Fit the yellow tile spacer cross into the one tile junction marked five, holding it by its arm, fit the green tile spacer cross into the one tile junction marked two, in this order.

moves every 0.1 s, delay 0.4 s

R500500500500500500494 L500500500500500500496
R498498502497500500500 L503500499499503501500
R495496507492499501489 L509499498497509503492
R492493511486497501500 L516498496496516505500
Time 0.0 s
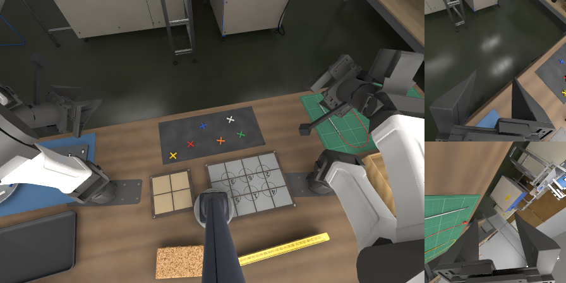C564 R574613343495558581424445534073 L413616343541567562581505441075

R489490515480495500486 L524497495494523507490
R488490514475492499500 L532498493493529510500
R486493508471490498487 L540500491492533511490
R485501500466488497500 L546503489491536513500
R484505492463486495487 L548505488490538514491
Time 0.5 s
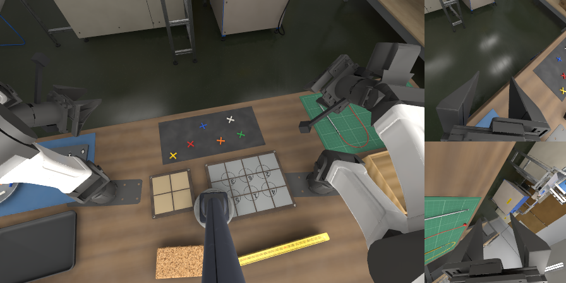C564 R572612346491567574423448537044 L417615343546569556573507432054

R483508486461485494500 L549506487491538515500
R484510484460485493497 L549506486492538515491
R485512482460485493500 L550507483493536516500
R486513480460484492500 L551508481493534516492
R488514480461484491500 L551509477494534516500
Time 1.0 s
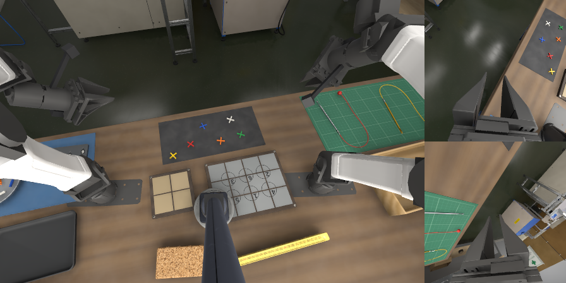C564 R566610351484586548417462541018 L432615342554578532542508410035

R489513479464484491500 L550510474495533517500
R491512480468486491500 L546511470497533517500
R493509481473487492500 L543512465498534517500
R496506485478490493500 L536513458500534517500
R498503489484492495500 L528516450501536517497
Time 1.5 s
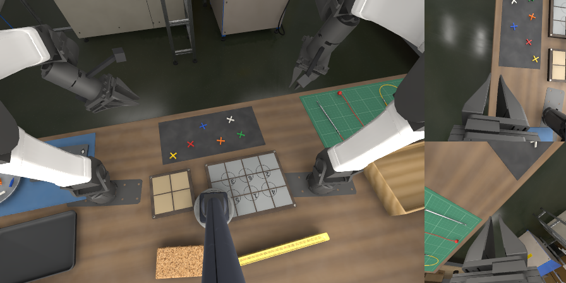C564 R559616349486599501408487537015 L456617334549587502493507400018

L518517447502536516500
L509517448503534515500
L501517452504531514500
L496515459504526512500
R501499500498497499500 L494511469504520510500
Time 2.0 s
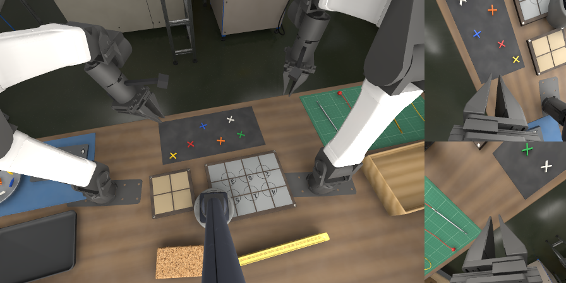C564 R557619345492598479405499531015 L470620320534593487455504411015

L494508478503515508500
L493506486502510506500
hold
L493503493
hold
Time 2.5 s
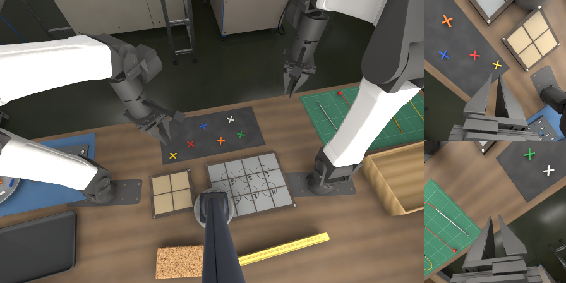C564 R557619344493597477405500530015 L473624307519597482430500428015

hold
R500500501
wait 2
L497511497500502500500
L499520500501502499500
L500528501501502497500
L502532503502503496500
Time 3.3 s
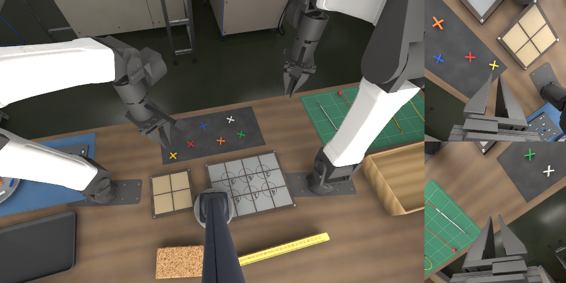C564 R557619344493597477405500530015 L472625306516597483428500431015

L504531504502503495500
L505526505503503494500
L505520505
L504514504
hold
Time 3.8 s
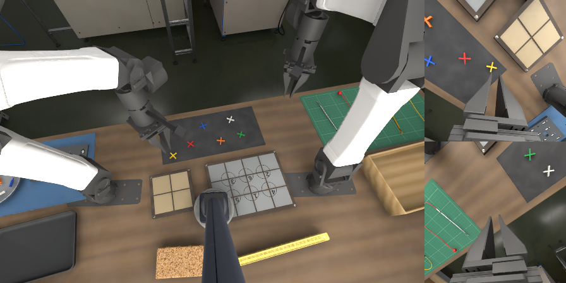C564 R557618344493597477405500530015 L471633305516597483427500432015

hold
hold
hold
hold
hold
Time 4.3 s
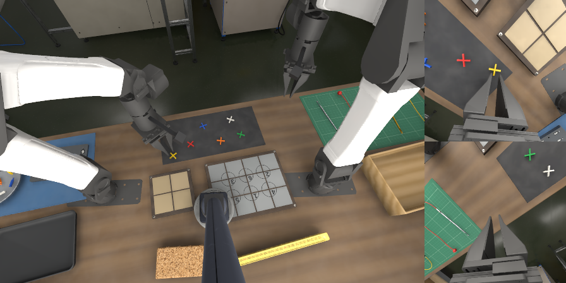C564 R557618344493597477405500530015 L472637307519597485426504433015

hold
L501506497497501499500
L501509497496501500500
L501510496495501500500
L501510496495501500500
L502507497
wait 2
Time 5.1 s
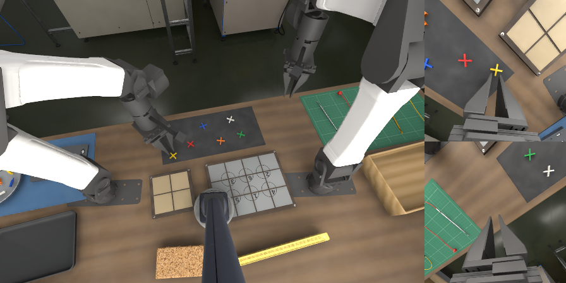C564 R557618344493597477405500530015 L472638307519597485426504433015

hold
hold
L502503498498500498486
hold
hold
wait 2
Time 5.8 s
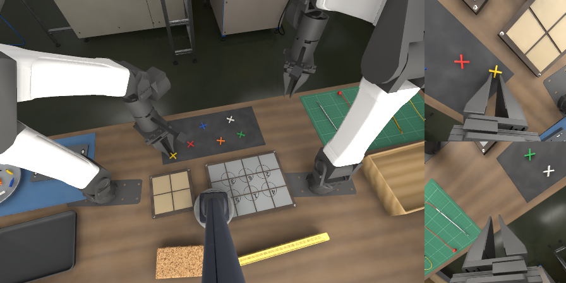C564 R557618344493597477405500530015 L473639307518597483426502433002

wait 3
L502489500500501498500
L504476501501501498500
L511469497501504502500
L522465493502507505500
L537468486503513509500
L548476478502517513500
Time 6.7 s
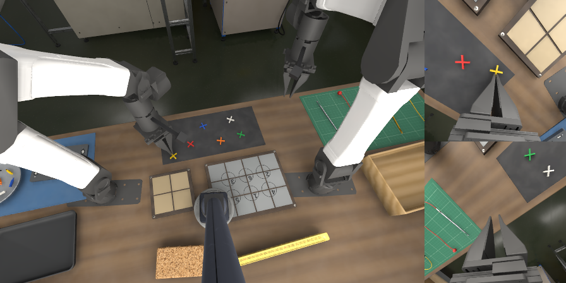C564 R557618344493597477405500530015 L472639306518597482426501433002

L556486479503519516500
L561494484504519518500
L562499484506519517500
L561502479508519516500
L553504467509519514500
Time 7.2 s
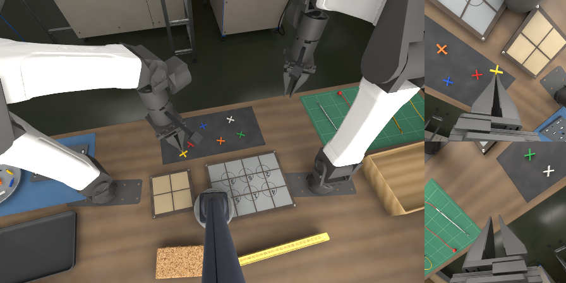C564 R557618344493597477405500530015 L487628302511598483414500449002

L542506456509517513500
L530508451508514512500
L521510453507510511500
L512515460504506509500
L504519468
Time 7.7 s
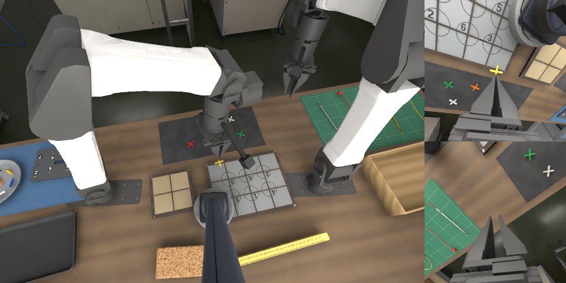C564 R557618344493597477405500530015 L512627293495599491404493473002

L499516477501499504500
L498511485500498502500
L498509492500497501500
L499507495
hold
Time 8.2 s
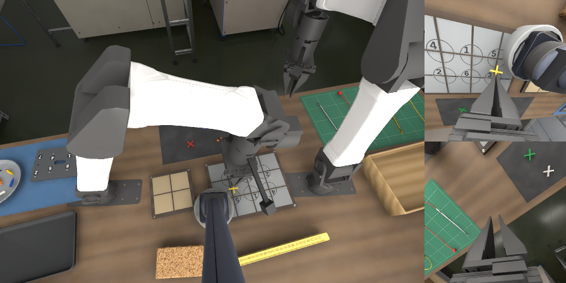C564 R557618344493597477405500530015 L518631276487599496402487484002

hold
hold
L500503497
hold
hold
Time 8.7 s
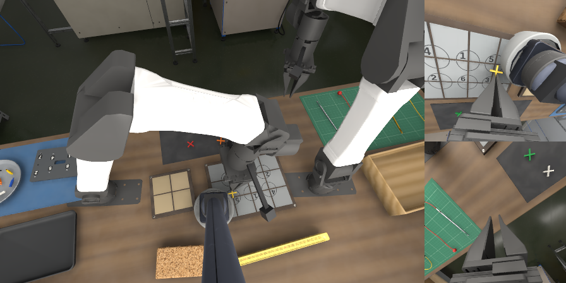C564 R557618344493597477404500530015 L518632275487599496402486483002

L501502497501500498500
L502501498503500496500
L502504497503501495500
L502505497503501496500
L502504498
L504503500502500497500
L503503500
hold
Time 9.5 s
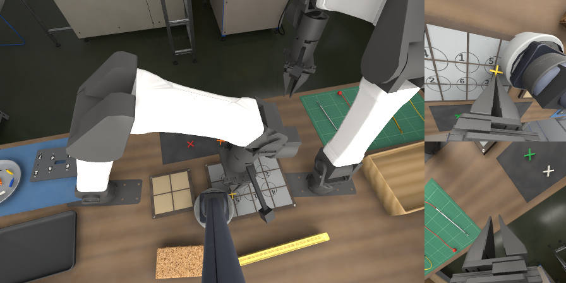C564 R557618344493597477404500530015 L517634275487599496402486483002

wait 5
L507505503502499497500
L510507505502498497500
L510509507503498498500
L508511508504498499500
L507511507
hold
hold
hold
hold
L507508505503499499500
L507507504502499499500
L507510506503499499500
L508513508505498499500
L508514508
hold
hold
hold
hold
L511513509505498498500
L514513509505498496500
L519512509506497494500
L525511510506497492500
L531510511506497489500
L537509512507496487500
L542508513507496485500
L546508513507495483500
L549507514507495481500
L548506512506495482500
L544507508504496483500
L539508503501498486500
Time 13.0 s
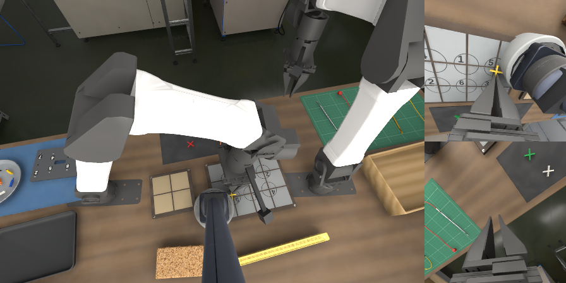C564 R557618344493597477404500530015 L519635275490599497402490482002

L531508498498500489500
L523509493496501492500
L521508489494502493500
L520508486492502494500
L520507483491502493500
L521507482490501493500
L521506483
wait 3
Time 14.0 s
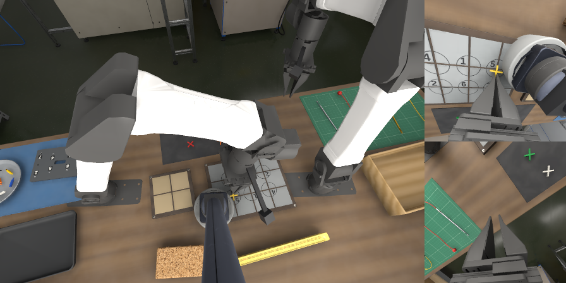C564 R557618344493597477404500530015 L519635274490599494402489484002

hold
L515505496495499491500
L510504504497498488500
L506505508497498486500
L503506509497499484500
L500507509498501486500
L497508508498501488500
L497508508
L498507507500501495500
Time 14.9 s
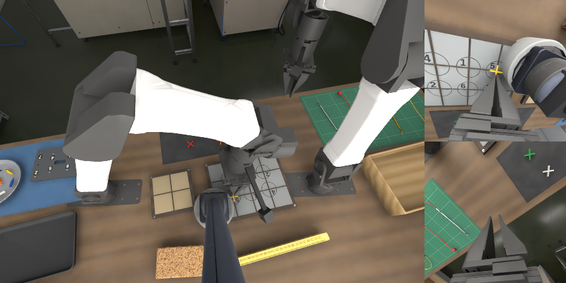C564 R557618344493597477404500530015 L519635274497599490402495482002

L500502503500502497500
L502498499498502497500
L502497499
L502497499
hold
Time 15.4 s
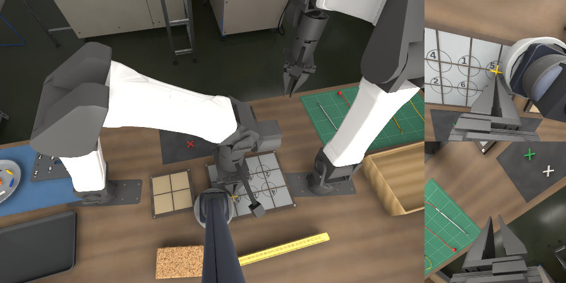C564 R557618344493597477404500530015 L519635274507599485402504483002

hold
hold
L501498500499500498511
hold
hold
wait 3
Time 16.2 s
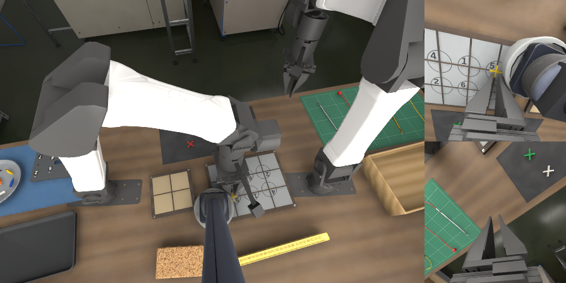C564 R557618344493597477404500530015 L519635274507599485402505483013

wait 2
L503493503499501500500
L504488506500501501500
L499477516502502499500
L492468529505503496500
L478470544508506493500
L464472556512509490500
L451474561514512489500
L438480560516515490500
L431485554519518492500
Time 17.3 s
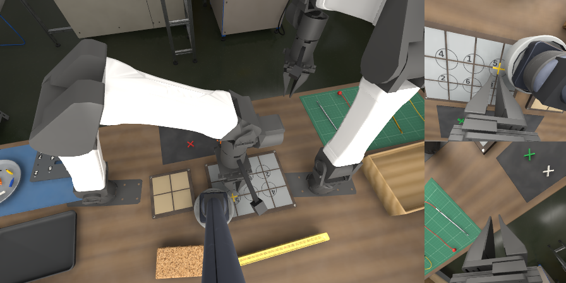C564 R557618344493597477404500529015 L519632277508599486402505484013

L427486548521520494500
L423486545522521497500
L422486547523522500500
L427487556525521502500
R498501501 L430489562526520505500
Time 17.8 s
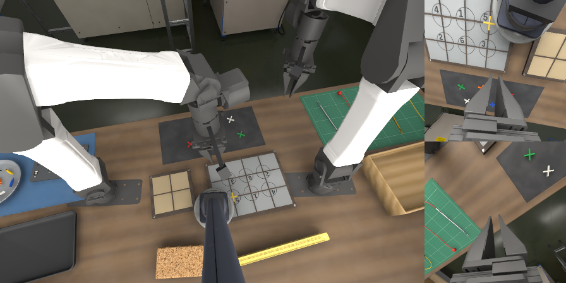C564 R557618344493597477404500529015 L502623298519598498402518492013

R487502504500500500500 L430491561525520509500
R472503506502501502500 L429493556524520511500
R458504498502502502500 L432494547522519513500
R447505488503503503500 L437496538520517513500
R439511477502504503500 L447497528516515512500
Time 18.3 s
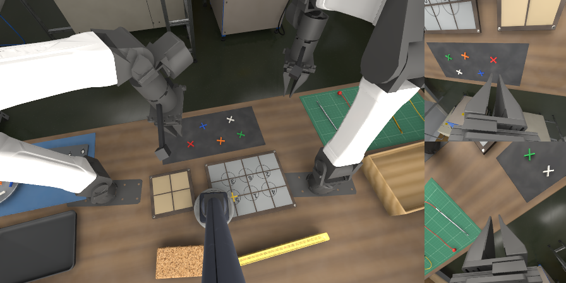C564 R557618344493597477404500529015 L477616316523595520403521511013

R437518466501505503500 L460497522513513510500
R441522460500506503500 L473499515
R446524463501507503500
R454527470501508503500
R463530477500508502500
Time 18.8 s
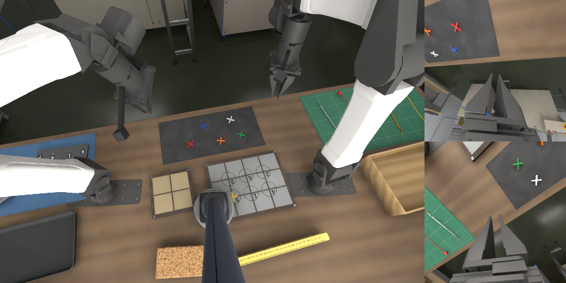C564 R544621340493597477404499527015 L455614331516591538404506526013

R471525485500507502500
R478518492
R484512497
hold
hold
